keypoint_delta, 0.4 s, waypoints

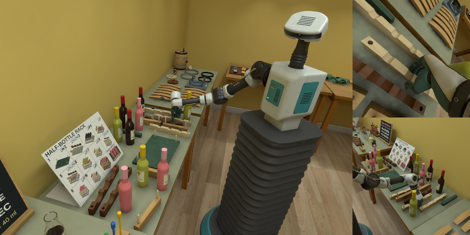R 41 870 1548, -3 98 -20, 16 20 97, 33, tips 15 23 124, 21 71 125, 4 71 126, -12 72 122, -27 74 109. Base. Camera 902, 4 48 87, 100 -7 0

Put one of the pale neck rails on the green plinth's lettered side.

R500500500502501510499497491t500505500i500496500m500494500r500495500l500495500 B500500500
